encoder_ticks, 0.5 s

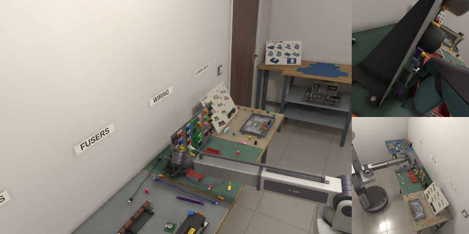R joints 4 89 297 -42 -83 103, 858 -188 897, 19 -10 -98, -17 -98 6, 8, tips 15 29 122, 15 66 123, 6 37 87, -8 31 78, -18 32 70. Torso joints 601. Base. Camera 373 1015 1964, 34 -81 -47, -93 -35 -6
2096,3056,297,1571,1101,3216,8,15,29,122,15,66,123,6,37,87,-8,31,78,-18,32,70,601,0,0,2048

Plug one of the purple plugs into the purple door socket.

2099,3050,305,1574,1098,3210,8,15,29,122,15,67,123,6,37,87,-8,31,78,-17,32,70,601,0,0,2048
